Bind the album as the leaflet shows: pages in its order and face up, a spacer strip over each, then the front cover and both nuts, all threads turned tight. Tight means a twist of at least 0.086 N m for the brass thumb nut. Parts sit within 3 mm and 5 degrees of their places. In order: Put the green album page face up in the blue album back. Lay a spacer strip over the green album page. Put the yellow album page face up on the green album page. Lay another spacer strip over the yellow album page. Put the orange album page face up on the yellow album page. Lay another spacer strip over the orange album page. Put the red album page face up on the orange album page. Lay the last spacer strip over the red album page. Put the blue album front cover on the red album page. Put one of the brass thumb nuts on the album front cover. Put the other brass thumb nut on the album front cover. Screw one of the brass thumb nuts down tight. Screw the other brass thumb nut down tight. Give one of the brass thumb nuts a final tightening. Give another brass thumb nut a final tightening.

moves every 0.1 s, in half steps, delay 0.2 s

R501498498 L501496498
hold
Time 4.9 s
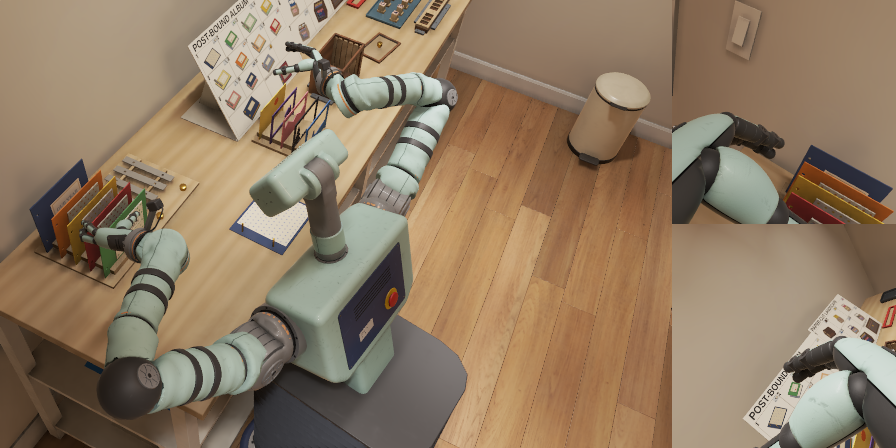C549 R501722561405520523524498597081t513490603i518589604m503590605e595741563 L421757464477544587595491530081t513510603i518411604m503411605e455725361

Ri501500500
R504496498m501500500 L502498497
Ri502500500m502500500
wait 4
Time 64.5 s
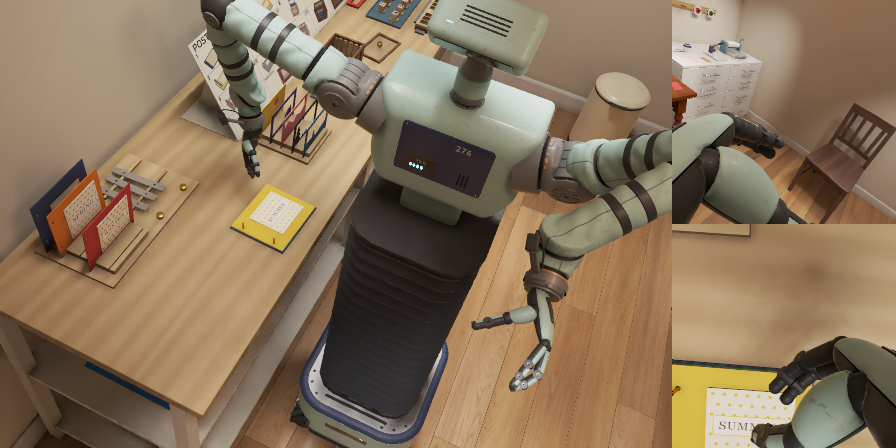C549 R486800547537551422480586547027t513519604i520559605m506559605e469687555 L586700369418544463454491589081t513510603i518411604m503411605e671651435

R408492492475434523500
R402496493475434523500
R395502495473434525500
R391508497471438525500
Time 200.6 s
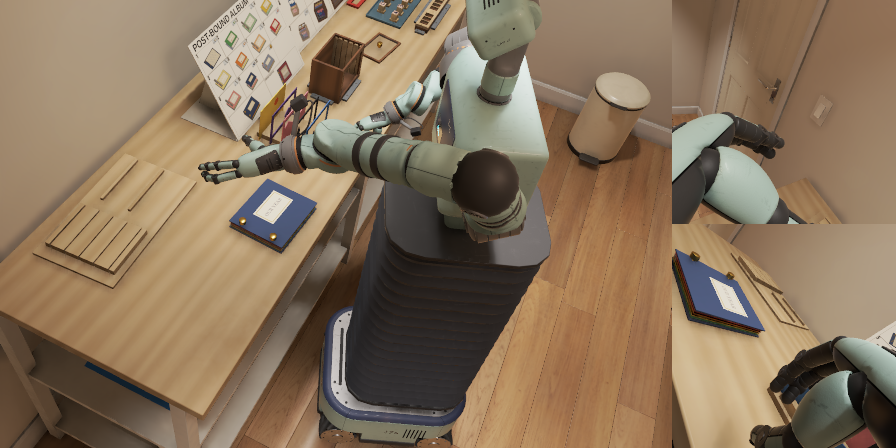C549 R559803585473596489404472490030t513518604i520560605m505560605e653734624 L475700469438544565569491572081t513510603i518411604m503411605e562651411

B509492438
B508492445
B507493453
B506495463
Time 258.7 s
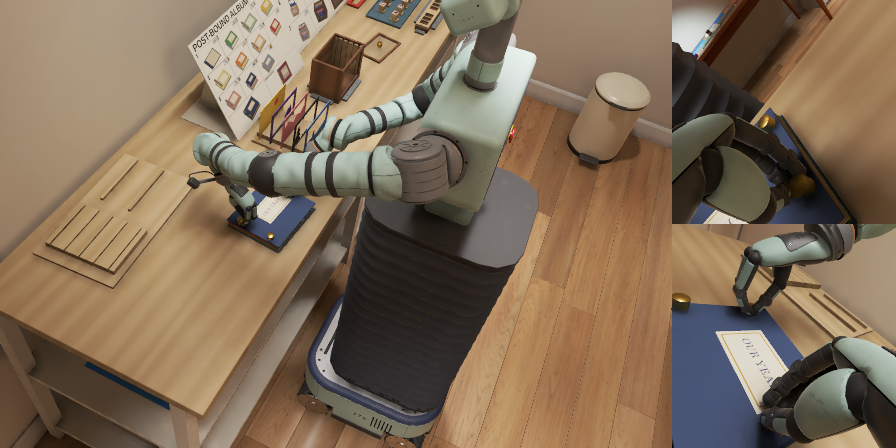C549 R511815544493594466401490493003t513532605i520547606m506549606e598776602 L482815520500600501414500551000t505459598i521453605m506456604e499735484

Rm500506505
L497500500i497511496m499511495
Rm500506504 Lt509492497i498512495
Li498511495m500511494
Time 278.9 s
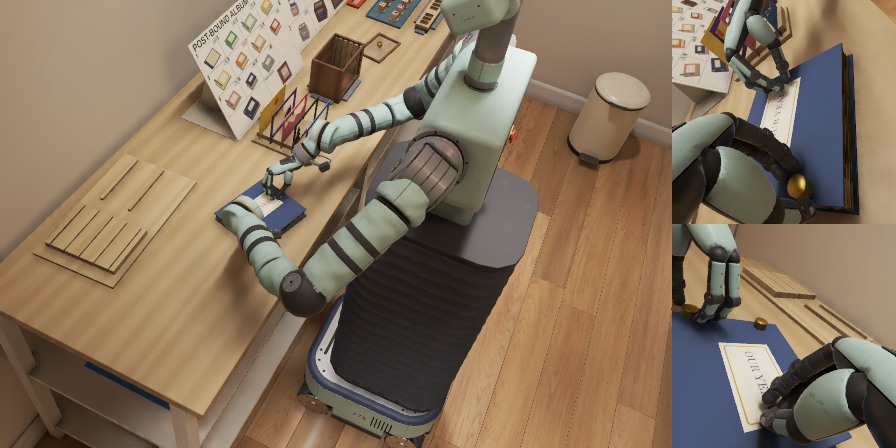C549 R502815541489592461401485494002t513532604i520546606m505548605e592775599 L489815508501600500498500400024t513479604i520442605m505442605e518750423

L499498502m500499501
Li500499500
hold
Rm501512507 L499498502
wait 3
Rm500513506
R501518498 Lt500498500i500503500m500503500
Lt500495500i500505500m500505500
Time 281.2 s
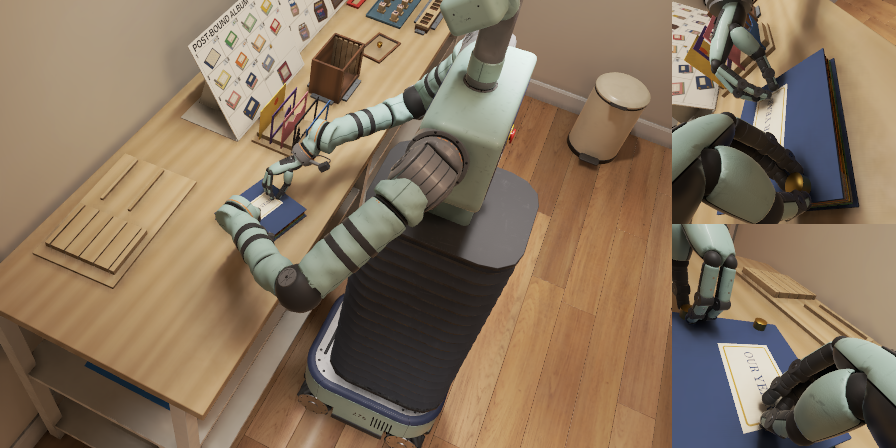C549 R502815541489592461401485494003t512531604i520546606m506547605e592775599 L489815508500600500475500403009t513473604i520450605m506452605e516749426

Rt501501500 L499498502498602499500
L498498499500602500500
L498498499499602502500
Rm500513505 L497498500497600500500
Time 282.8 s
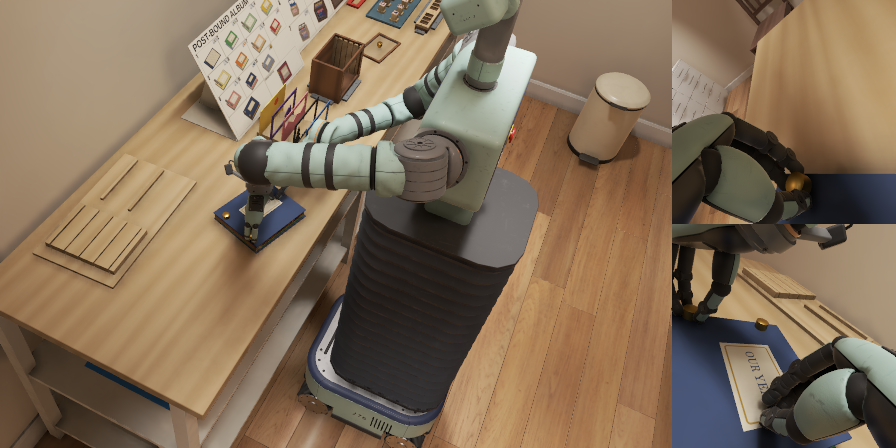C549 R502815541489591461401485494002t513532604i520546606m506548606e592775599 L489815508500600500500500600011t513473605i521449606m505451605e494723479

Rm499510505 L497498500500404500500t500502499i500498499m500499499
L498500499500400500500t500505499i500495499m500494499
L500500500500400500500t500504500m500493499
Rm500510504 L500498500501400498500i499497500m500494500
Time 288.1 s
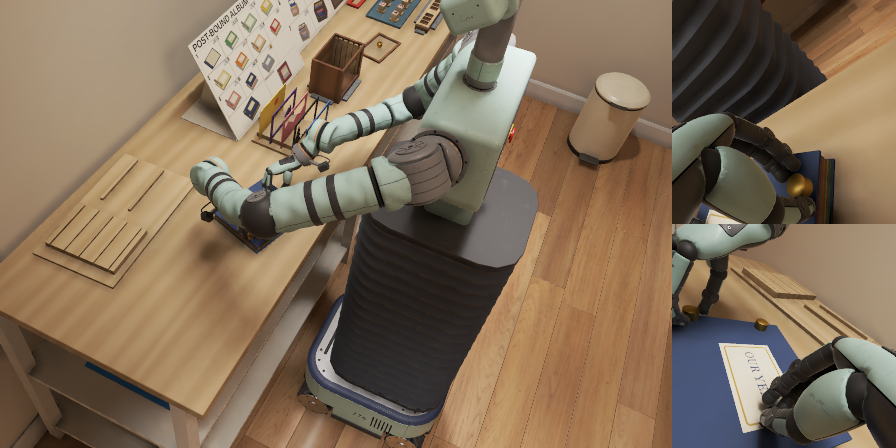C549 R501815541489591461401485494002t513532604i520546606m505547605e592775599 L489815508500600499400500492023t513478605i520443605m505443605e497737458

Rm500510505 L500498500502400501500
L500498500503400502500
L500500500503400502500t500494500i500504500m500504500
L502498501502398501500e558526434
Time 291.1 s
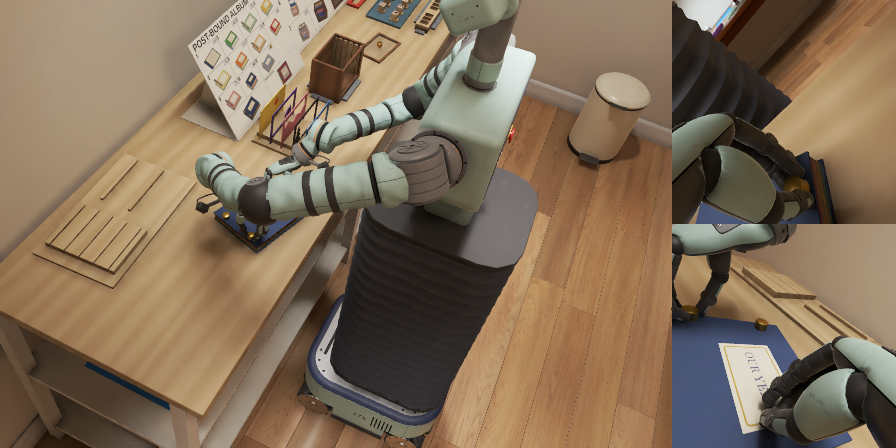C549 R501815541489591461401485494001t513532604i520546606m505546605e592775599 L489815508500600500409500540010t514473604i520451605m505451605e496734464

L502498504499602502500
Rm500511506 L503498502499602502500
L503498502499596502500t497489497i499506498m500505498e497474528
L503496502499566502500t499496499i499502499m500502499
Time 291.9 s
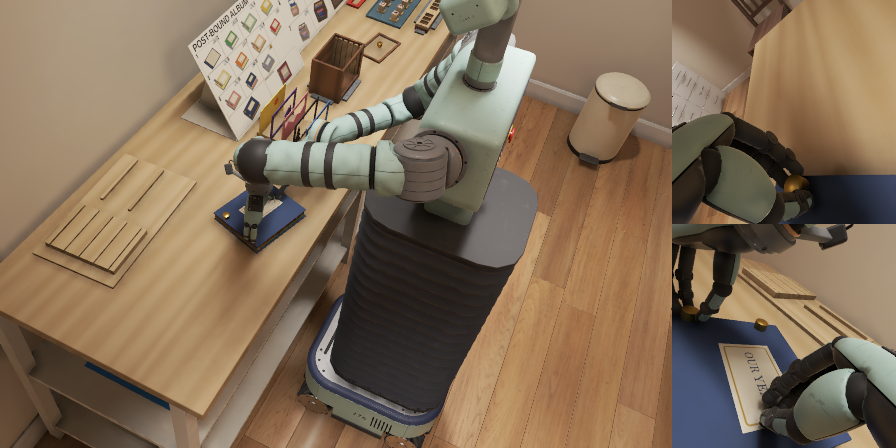C549 R501815541489591461401485494001t513532604i520546606m505547606e592775599 L489815508500600500496500600013t514474604i521449605m505449605e494722479

L498500499500400500500t500504500i499497500m500496500
L498500499500400500500t500503500
L498500499502400501500i500497500m500497500
L500498497502400501500t499501500i500498500m500498500
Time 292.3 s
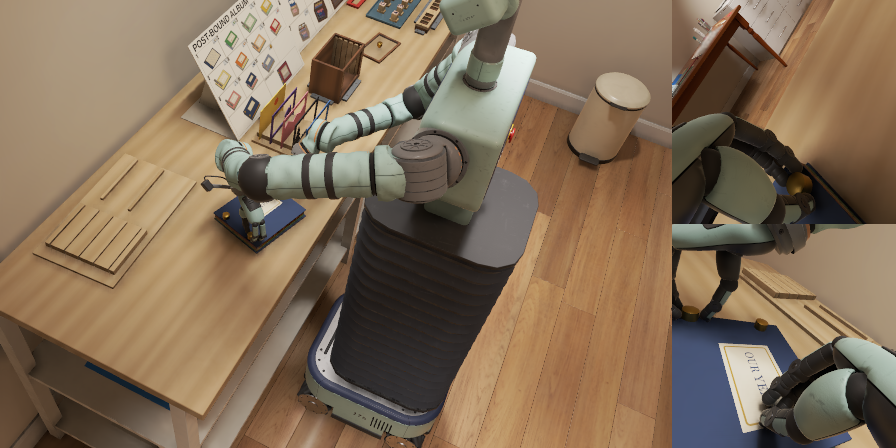C549 R501815541489591461401485494002t513532604i520546606m505547606e592775599 L489815508500600499430501571018t514477604i520446605m505446605e495729474

L500498497502400501500e517538422
L498500499502400501500
L498500499502400501500t499500500
Rm500511504 L501500498502400501500
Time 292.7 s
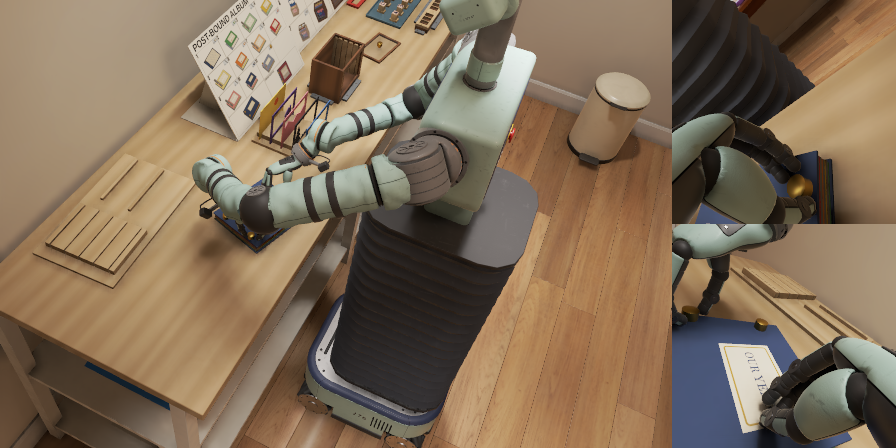C549 R501815541489591461401485494002t513532604i520546606m505547606e592775599 L489815508500600499400500502022t514478604i520444605m505444605e497736460

L501500498502398501500
L500498500503398500500
Rm500510505 L500498500502400501500t500498500i500503500m500503500
Rt500499500 L500498500502400501500t500496500i500505500m500505500
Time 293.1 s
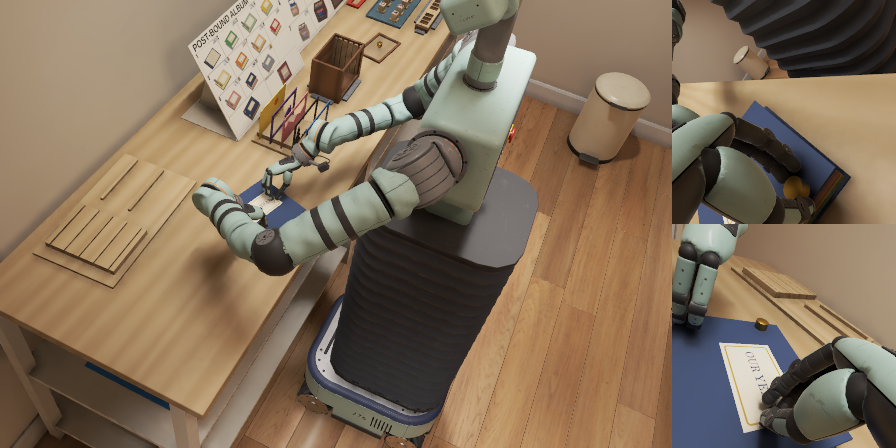C549 R501816541489591461401485494002t513533604i520546606m505547605e592775599 L489815508501600499434500425022t513478604i520444605m505443605e507744436

L500498503503406502500t500496500i500505500m500505500
Rt499499500 L500498503503436502500t500496500i500506500m500505500
L500496503503470502500t500496500i500506500m500505500
Rm500509506 Lt500498501i500501500m500500499
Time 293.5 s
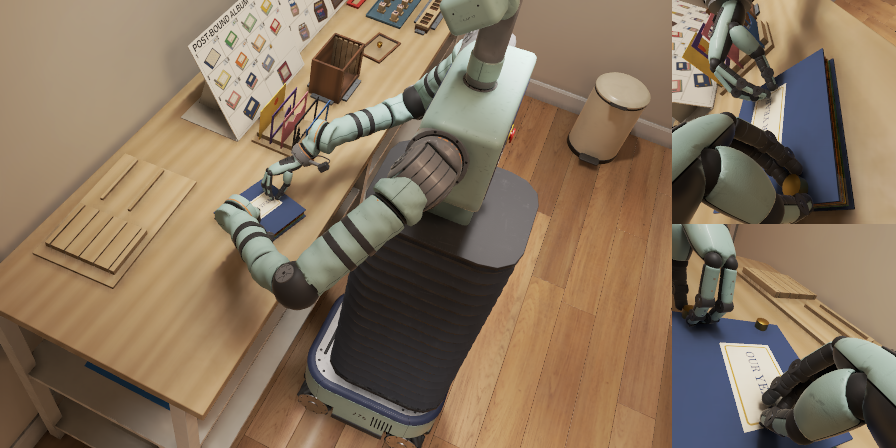C549 R501816541489591461401485494002t513532604i520546606m505548605e592775599 L489815508501600499490499401015t513475604i520448606m505448605e515747426

R502518501 L500498503502498501500t500495498i499503498m500503498
Lt501488496i498505498m499505497
hold
Lm500506498
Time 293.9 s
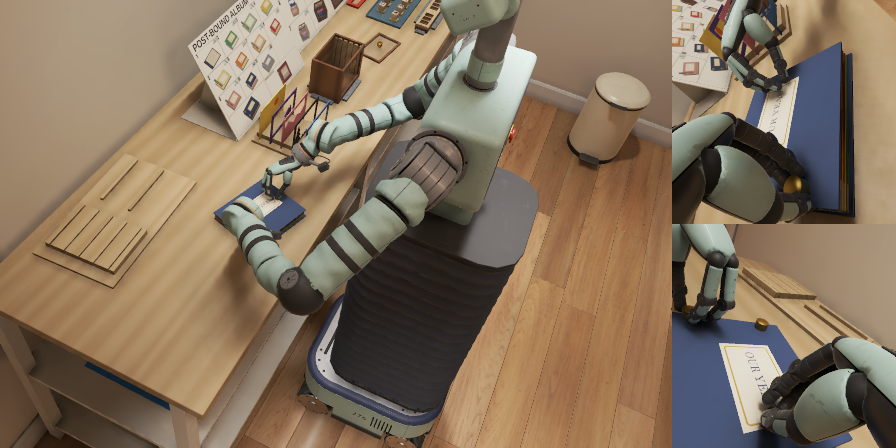C549 R501815541489591461401485494002t512532604i520546606m505547605e592775599 L489815508500600500498500400012t513474604i520450605m505449605e517748423

Li499505498
hold
L499498502500524500500
L500498500498564499500
L499498502498592499500t500488497
L499498502500600500500t500487495i499506498m499506497
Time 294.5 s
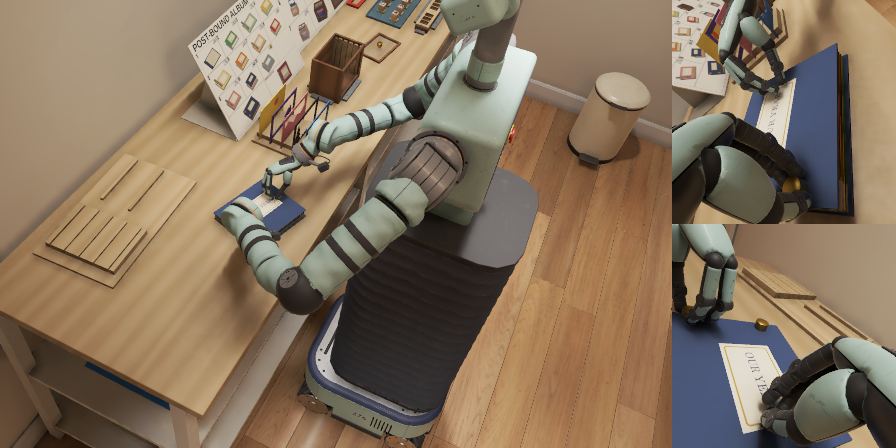C549 R501815541489591461401485494002t512532604i520546606m505547605e592775599 L489815508500600500484500401010t513473604i520451605m506450605e513746427

Rm501510505 L499498502500602500500t500485495m499507497
L499498502498602499500t500484494i499507498
L499496504498602499500i499506498
L499496504497602500500
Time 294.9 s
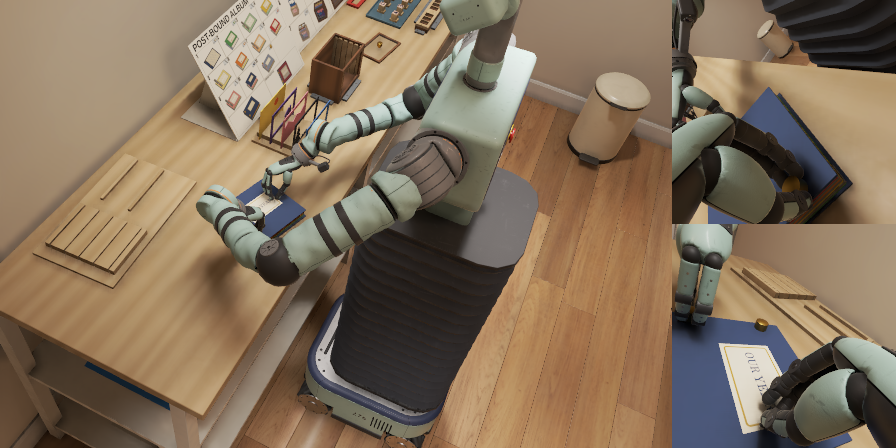C549 R501815541489592461401485494002t512532604i520546606m505546605e592775599 L489815508500600501426500432010t514473604i520451605m505450605e505743438

Rm500511506 L502498504497602500500
L502496504497602500500
L502496504497602500500
L502496504499602502500t497485495
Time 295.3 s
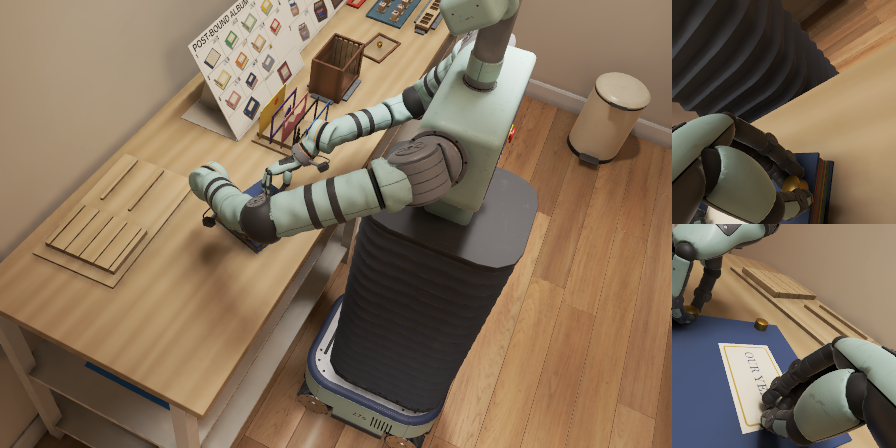C549 R501815541489592461401485494002t512532604i520546606m506546605e592775599 L489815508500600501400500503009t515473604i520452605m505451605e497736457

Rm500512506 L502496504499602502500
R504518501 L502496504497602500500e495474549
L502496504497602500500
Rm500512506 L503496502499602502500
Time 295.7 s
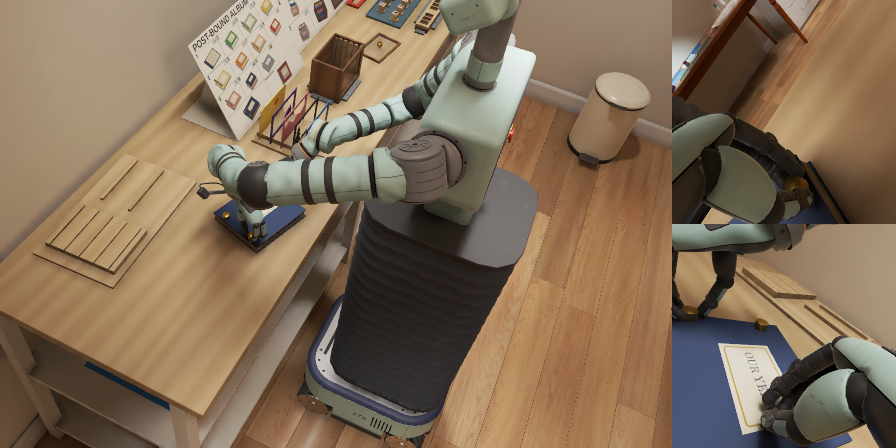C549 R501815541489592461401485494002t512532604i520546606m505546605e592775599 L489815508500600501431499572009t515473604i520451605m505451605e495729472

Rm500513506 L505496504500582500500t498493498i499504499m500503499
R504516501 L503496502498546499500t500501500i500501500m500501500
L503498502500496500500i500499500m500500499
L504498501500442500500t500502500m500499500
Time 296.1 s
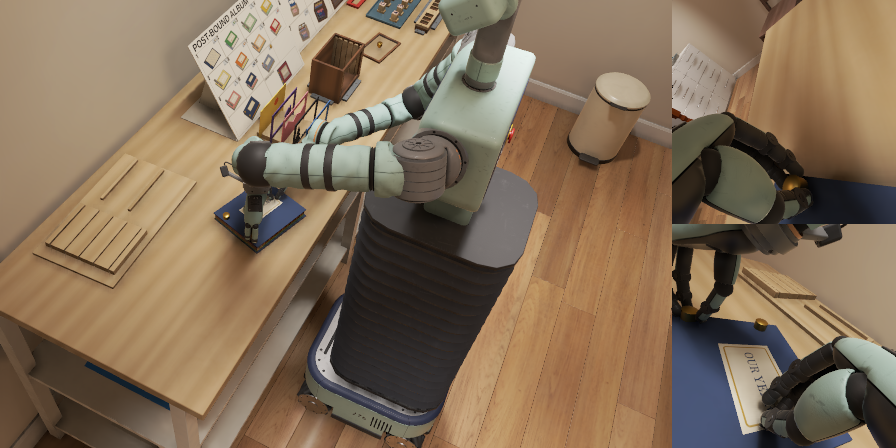C549 R501815541489591461401485494002t512532604i520546606m505546605e592775599 L489815508500600500495500600010t515472604i520450605m505450605e494723479

L502498501500408500500t500502500i499499499m500499499
Rm501512505 L500498500500400500500t500503500i499498499m500497500
L498498499500400500500t500504500i499497499m500496500
L498500499500400500500t500502500m500497500
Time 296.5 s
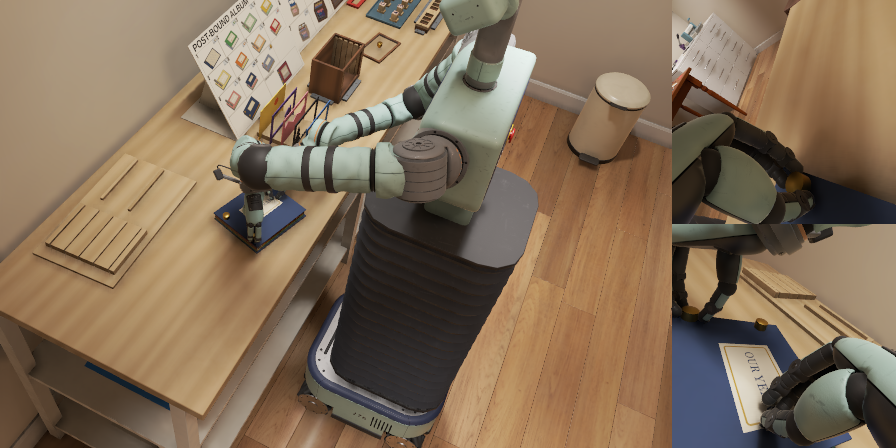C549 R501815541489591461401485494002t512532604i520546606m505547606e592775599 L489815508500600500462500593014t515475604i520447606m505448605e494726477

L500500497500400500500
L500498497500400500500t499500500i500498500m500499500
Rm500511505 L498500499502400501500m500499500e520538417
L500500497502400501500t498501500m500499500
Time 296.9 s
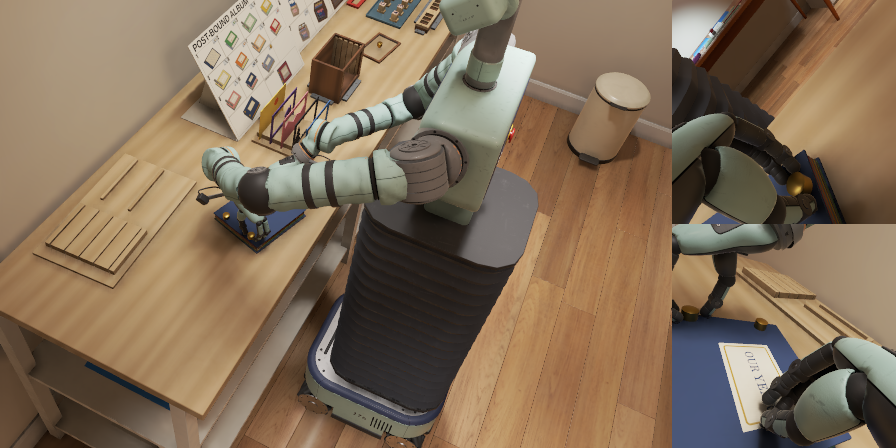C549 R501815541489591461401485494002t512532604i520546606m506547605e592775599 L489815508500600499408500540020t515477604i519445605m505445605e495733467

L500498497502400501500
L500498500502400501500
L500500500503398500500
L501500498503398500500
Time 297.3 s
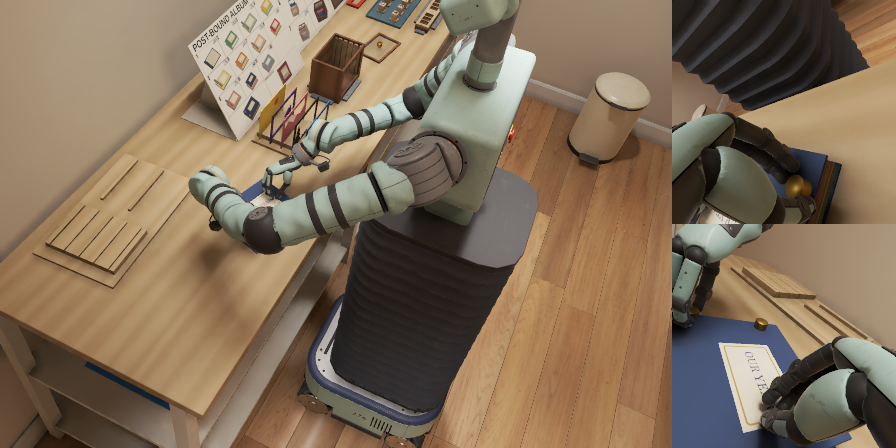C549 R501815541489591461401485494002t512532604i520546606m506547605e592775599 L489815508500600499407500464022t513478604i519443605m505444605e500740448

L501498498502400501500t500496500i500503500m500505500
L500498500500400503500
L500498503503420502500t500496500i500503500
R502518501 L500496503504454501500t500496500i500503500m500505500
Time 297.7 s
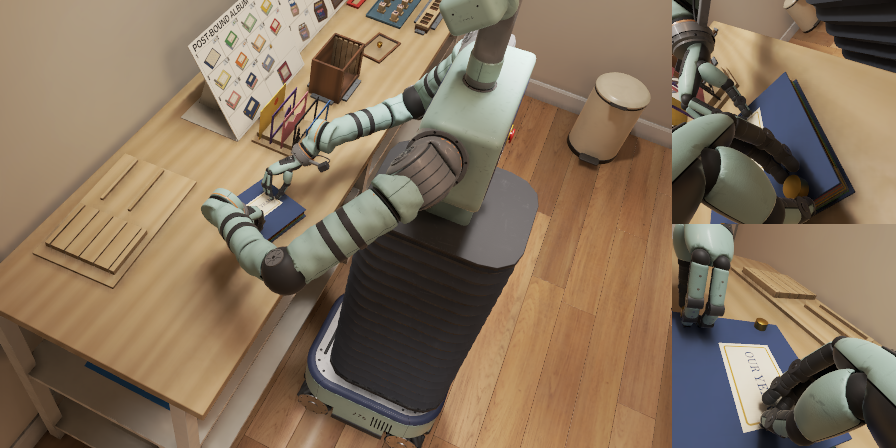C549 R501815541489592461401485494002t512532604i520546606m505547605e592775599 L489815508501600499459499409021t513478604i520444605m505444605e510745430

Rm500510505 L500498503502482501500i500503500m500505500
Lt500501500i500503500m501500500
L500498503502500501500i500504500m500499499
hold
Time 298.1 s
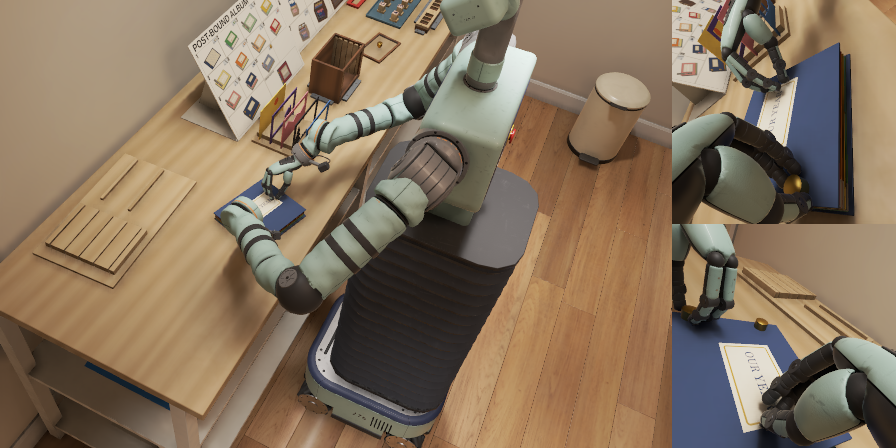C549 R501815541489591461401485494002t512532604i520546606m505547605e592775599 L489815508501600500498500400013t513474605i520448605m505449606e516748424

hold
L500500500497544500500t501493498i500501499m500504499
L500500500497586500500t501489498i500503499m500506499e458484546
R502518501 L496498502501600498500t501489497m500506498
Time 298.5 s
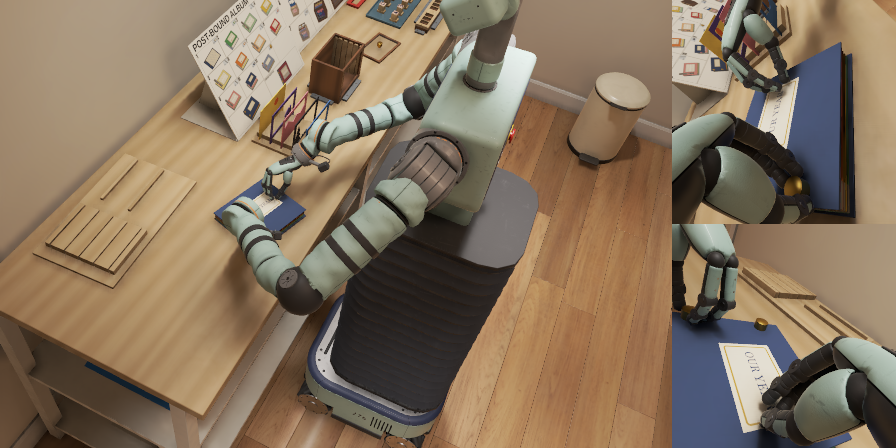C549 R501815541489591461401485494002t512532604i520546606m505547605e592775599 L489815508500600501498501400015t513476604i520450605m505448605e517748423

L499498502501602498500t500489497i499504499m500506498
L500498503500602500500t500488496i499505498m500507497
L500496503498602499500t500486496
L500496503497602500500t500485495i499505498
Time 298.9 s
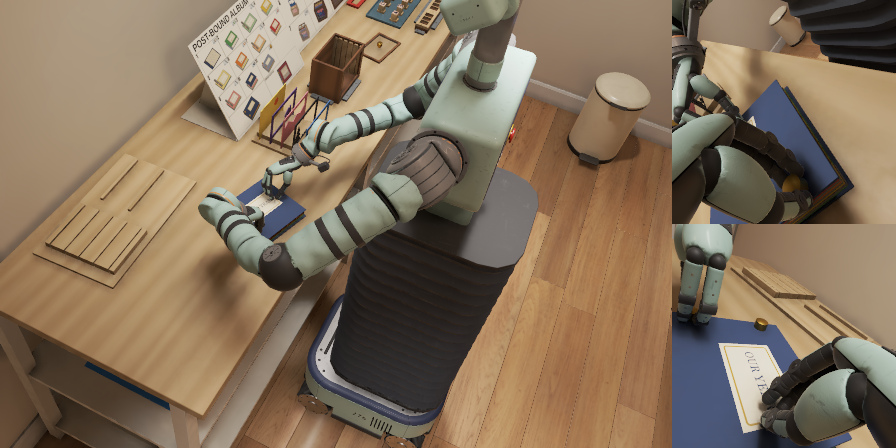C549 R501815541489591461401485494002t512532604i520546606m505547605e592775599 L489815508500600501427500432010t514473604i520451605m505450605e504742440

Rt501500501 L500496503497602500500
Rm500510506 L500496503497602500500
Rt501500500 L500496503497602500500
L500496503497602500500
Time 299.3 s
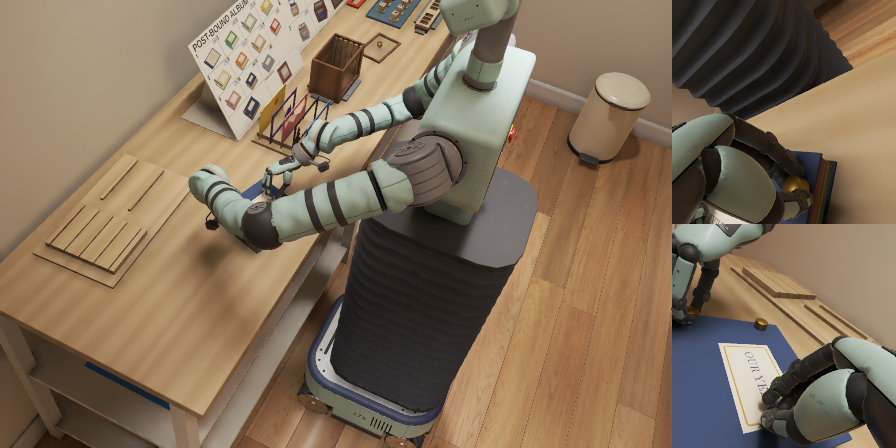C549 R501815541489591461401485494002t512532605i520546606m505547605e592775599 L489815508500600501400500503010t514473604i520451604m505450605e497735460

L500496503499602502500
L500496503499602502500
L502496501499602502500t498486495
L502496501499602502500
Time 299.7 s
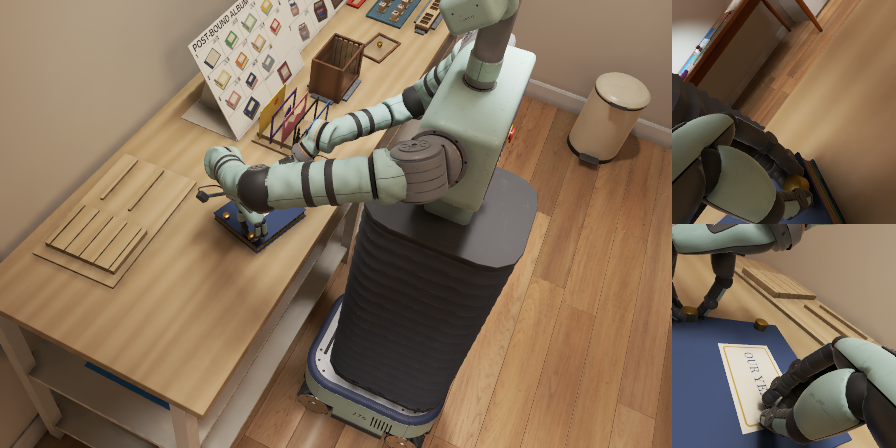C549 R501815541489591461401485494002t513532604i520546606m505546605e592775599 L489815508500600501431500572009t515472604i520451605m505450605e495728474

L500496503497596500500t498490497i499504499m500505498
Rm500511505 L500496503498564499500t499497499i500502499m500502499
L502496501500524500500t500501500i500499500m500499500
L502496501502468501500t500502500i500499500e501514488
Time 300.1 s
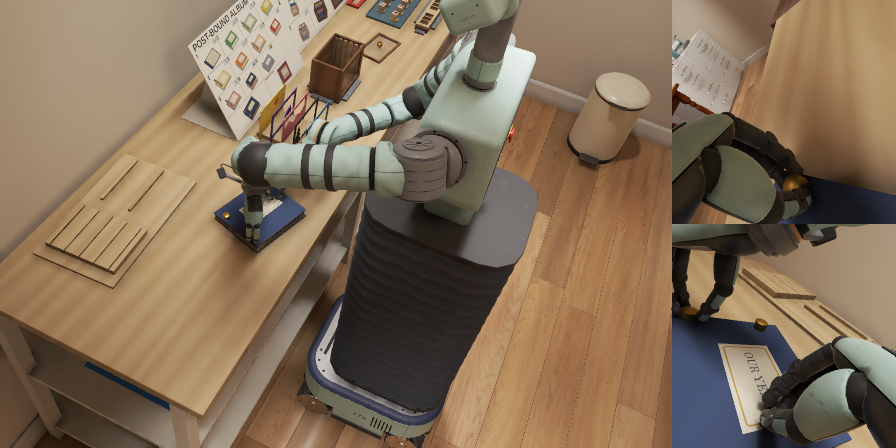C549 R501815541489591461401485494002t513532604i520546606m505546605e592775599 L489815508500600500489500599010t514472604i520450605m506450605e494723479

L499496502500422500500t500502500i500498500m500498500
L500498500500404500500t500502500i500498500m500498500
L500500500500400500500t500503500i499497500m500497500
L498498499500398500500t500502500
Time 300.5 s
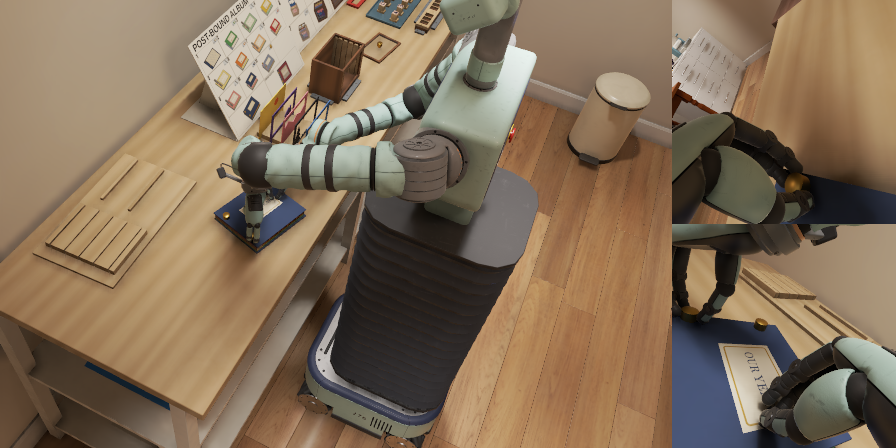C549 R501815541489591461401485494002t513532604i520546606m505547605e592775599 L489815508500600500471500596014t515474604i521448605m506448606e494725478

L500498497500400500500m500497500
L500500497500400500500t499501500i500499500
L498500499502400501500t499501500i500499500
L498498499502400501500e521536413
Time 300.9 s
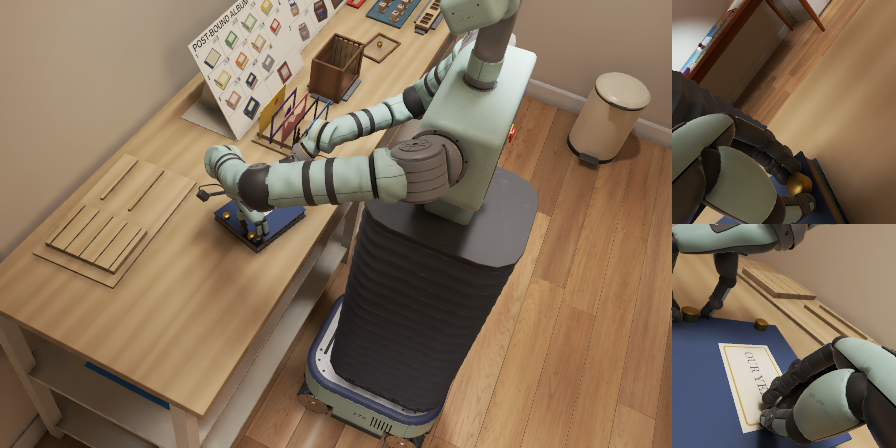C549 R501815541489591461401485494002t513532604i520546606m505547605e592775599 L489815508500600499412500548019t514477604i520445605m506445606e495732468

L500498500502400501500t499501500i500499500
L500500497502400501500
L498498499503400500500
L500498500503400500500
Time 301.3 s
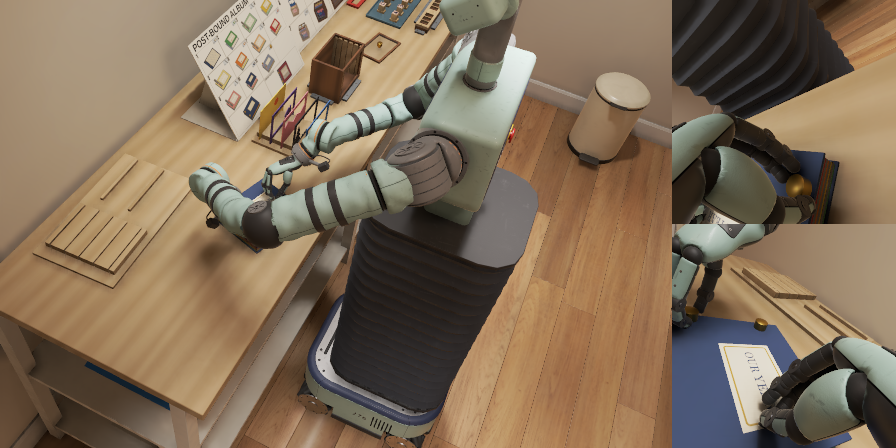C549 R501815541489591461401485494002t513532604i520546606m505547605e592775599 L489815508500600499404500474021t514477604i520444605m506443605e499739451

L500500500502400501500t499498500i500503500m500503500
L500498500502398501500t500496500i500505500m500506500
L502498501503404502500t500496500e553522440
L502496504503436502500t500496500i500505500m500506500
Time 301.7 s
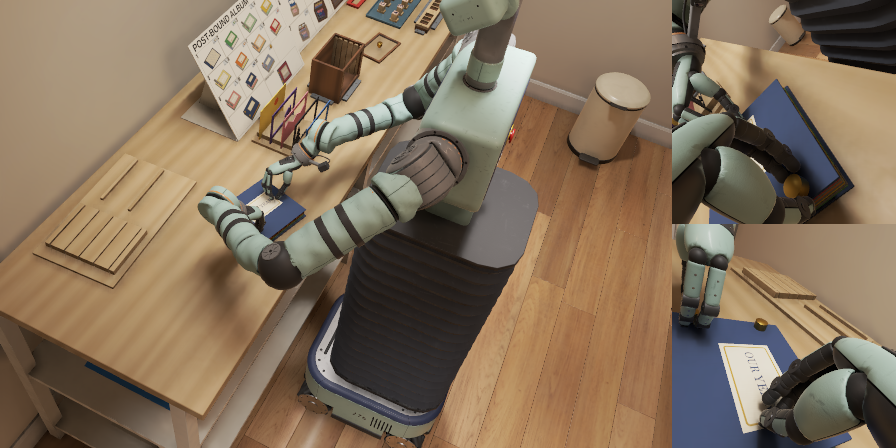C549 R501815541489591461401485494002t513532604i520546606m505547605e592775599 L489815508501600499449499414021t513478604i520444605m506444605e509745432

L502496504503472502500t500497500i500505500m500501499
L500498503502490501500t500501500i500505500
Lt500499500i500502500m500502499
Lt501493498i499503498m499506498
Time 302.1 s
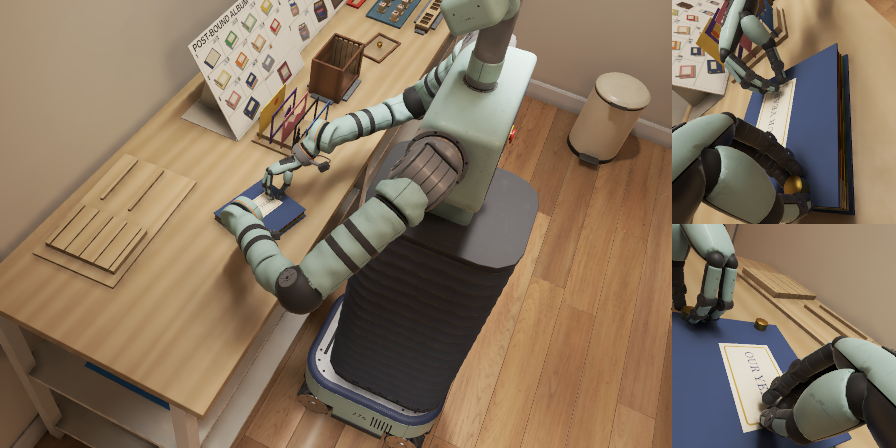C549 R501815541489591461401485494002t513532604i520546606m505547605e592775599 L489815508501600500497500400013t513475604i520449606m506448606e516748424

Lt501487497i499504498m499507498
L500500500500508500500
Rm500509504 L500500500500544500500t501488497i499505499m500506498
L499498502497582500500t501489496i499505498
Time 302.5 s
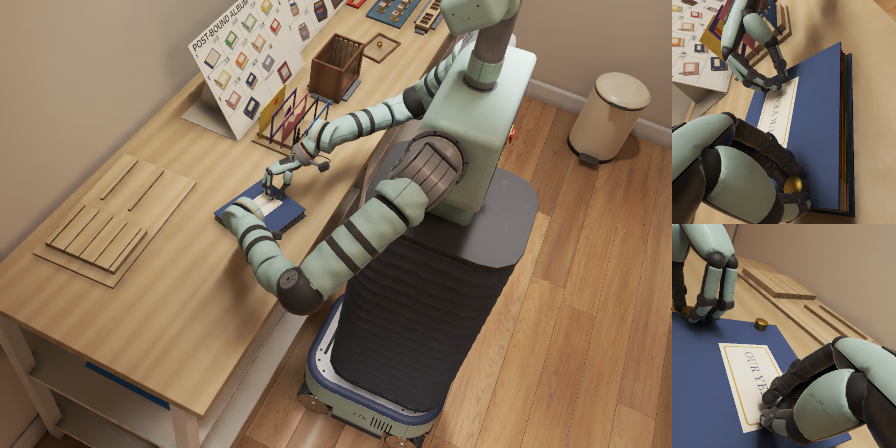C549 R501815541489591461401485494002t513532604i520546606m505547605e592775599 L489815508500600500496500400011t513473604i520451605m505450605e517748424

L498498503498598499500t500489496i499506498m500507497
Rm500509505 L499498502500600497500t500487495m500508497
Rt499500500m500509505 L499498502500602500500t500485495i499507498
L499498502500602500500
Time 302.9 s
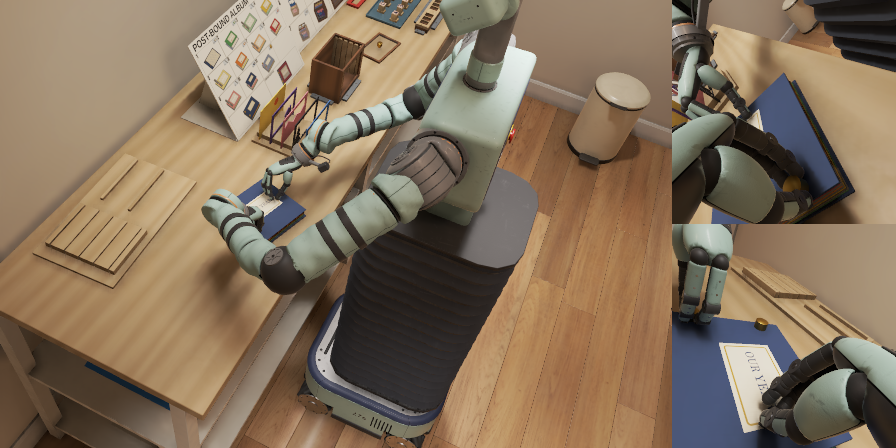C549 R501815541489591461401485494002t513532604i520546606m505547605e592775599 L489815508500600500434500425010t514473604i520451605m505450605e506743436

L500498503497602500500
L500498503497602500500
L499496504497602500500
L499496504497602500500
